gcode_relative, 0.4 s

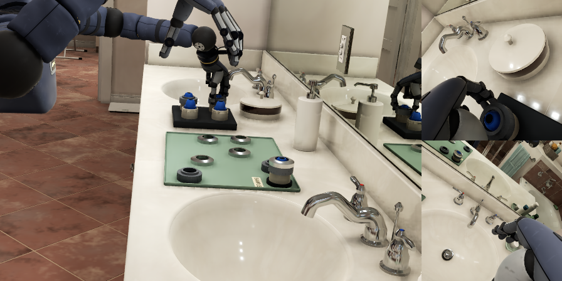R 390 -420 335, 0 0 -100, 98 -20 0, 96, tips 15 -12 123, 21 106 124, 4 106 125, -13 107 122, -28 104 102. L 614 400 66, -1 0 -100, -59 -80 0, 51, tips 16 -13 124, 24 -79 125, 7 -79 125, -10 -41 64, -21 -39 58. Base. Camera 202 -1426 497, 20 93 -29, 98 -19 8

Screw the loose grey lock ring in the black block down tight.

T2 G91 G1 X-0.5 Y-0.3 Z-0.8 A0.0 B-0.1 C-43.5 S35.2
T2 M100 (thumb) -0.6 -1.0 -0.1
T2 M100 (index) 0.1 1.7 0.0
T2 M100 (middle) -0.1 1.3 -0.2
T2 M100 (ring) 0.0 0.0 -2.1
T2 M100 (little) 0.4 -0.2 -2.5
